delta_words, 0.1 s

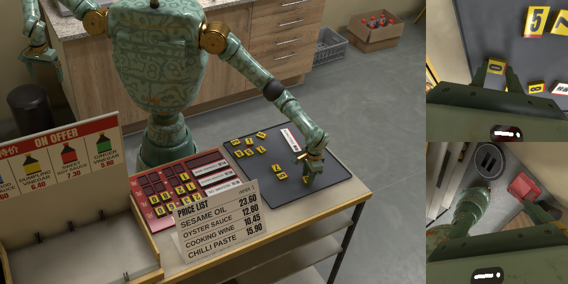R -627 1040 1480, 0 100 0, -97 0 22, 110. L 410 1314 1220, 0 100 0, -24 0 97, 39. Base. Camera 2140, 2 68 73, 100 -3 0

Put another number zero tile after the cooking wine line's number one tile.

R right 0 L up 8 close 38 B500500500
